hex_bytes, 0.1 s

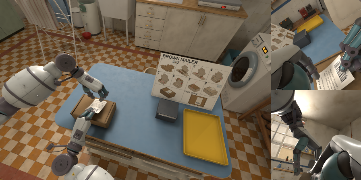R -212 615 323, 15 40 90, 39 -86 32, 0, tips 22 50 152, 26 65 154, 9 56 78. L -197 612 414, 0 100 0, -99 0 17, 30, tips 22 -33 153, 30 -83 154, 6 -83 155. Base. Camera 730, 4 79 61, 100 -5 0

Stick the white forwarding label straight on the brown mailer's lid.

800800800800800800FFC8008008008008008008008008008107CF82E800800800C04800800800800800800800800800800800800
